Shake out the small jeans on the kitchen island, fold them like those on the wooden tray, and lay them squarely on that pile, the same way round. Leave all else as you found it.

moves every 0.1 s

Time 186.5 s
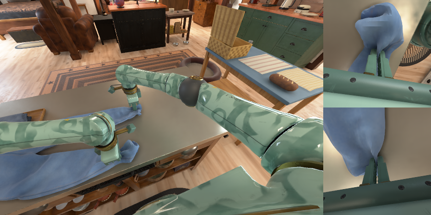C549 R462628358500600500465500594005e524565322 L454627295500600501535501406005e390556268 E480549

R501505501500500500490
hold
L500505499499500500490
hold
hold
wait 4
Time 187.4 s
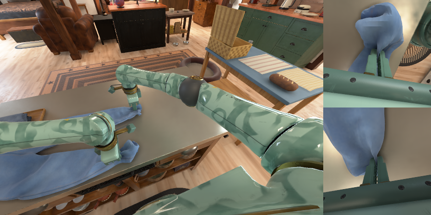C549 R462628358499600500465500594004e525565322 L454627295500600501535501406005e390556268 E480549

R502501501 L502497500501500496500
R503497502 L504489501502500493500
R504494502 L505484502503500491500
R505492502 L506481502503500491500
R504492501 L506481502503501491500
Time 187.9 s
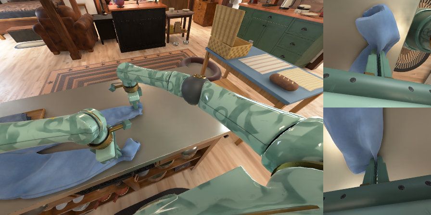C549 R464626358500600500465500594004e527564323 L456621295511599504535500406005e386555264 E480549

R505493502 L506481503503501490500
R508496503 L508481504504500489500
R512498505 L511481505505500487500
R515499506 L512481505505500486500
R515499506 L512481505505500486500
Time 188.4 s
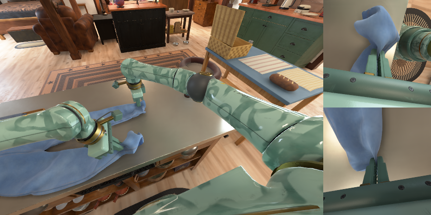C549 R468623360500600500465500594004e532564325 L460611297529595511534500406005e381555257 E480549

R515499506 L512481505505500487500
R515499506 L513483505504500487500
R517500507 L515490506502500492500
R519502508 L518497507501500496500
R520503508 L520501508
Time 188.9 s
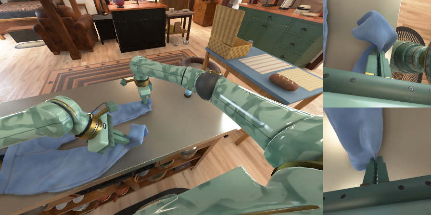C549 R477622364500600500465500594004e540564327 L468603301547587517535500406005e380557256 E480549

R520502509 L519501507
R519501508501500500500 L519501507
R520502508 L519501507
R520502509e516495503 L519501507
R520502509 L518501507
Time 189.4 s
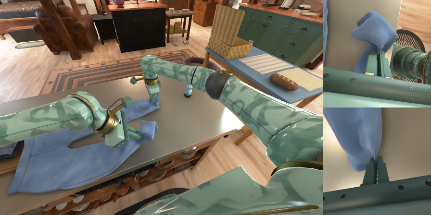C549 R486623368500600500465500594004e548564328 L477603305547587517535500406005e387558265 E480549

R520502508 L519501507
R520502508 L519501507
R520502509 L519501507
R518502508 L517501507
R512502505 L511500505
